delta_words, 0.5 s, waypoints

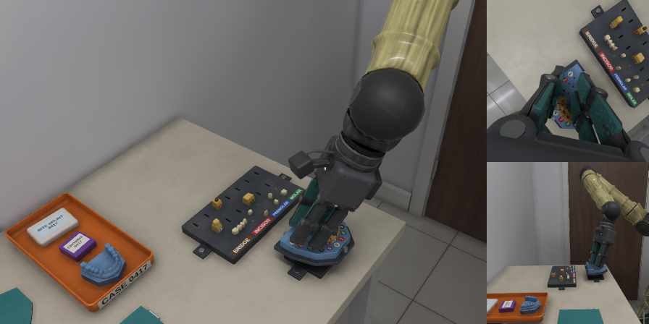R 65 550 512, -38 93 1, 3 0 100, 21. Base. Camera 635, -4 63 77, 100 6 0

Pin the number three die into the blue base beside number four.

R left 24 up 27 away 27 ccw 11 B500500500
